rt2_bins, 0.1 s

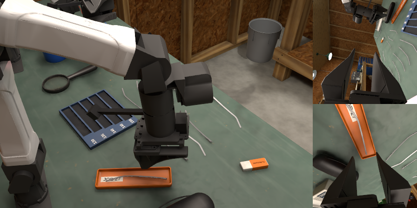R 305 -369 881, 9 -2 -100, 49 87 3, 45. L 330 79 991, 9 -99 5, 1 -5 -100, 40. Camera 168 -777 1402, 28 70 -66, 92 -40 -3

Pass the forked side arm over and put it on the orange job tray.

0 127 128 128 128 129 128 101 128 128 128 128 128 128 120
